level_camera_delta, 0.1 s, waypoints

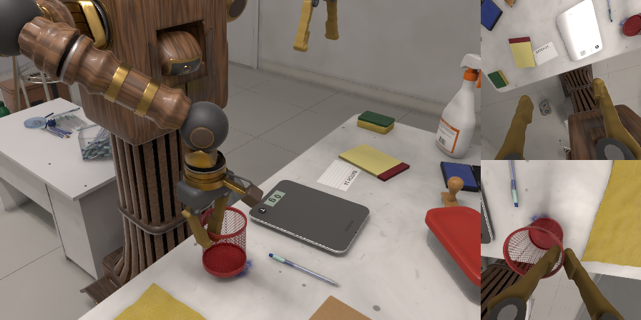R -54 489 558, -1 100 1, -68 0 -73, 4. L 159 245 891, 0 100 0, -68 0 -73, 100. Camera 591, 0 52 86, 100 0 0

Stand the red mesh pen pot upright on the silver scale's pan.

R550484534499499499496 L501500500500500500500
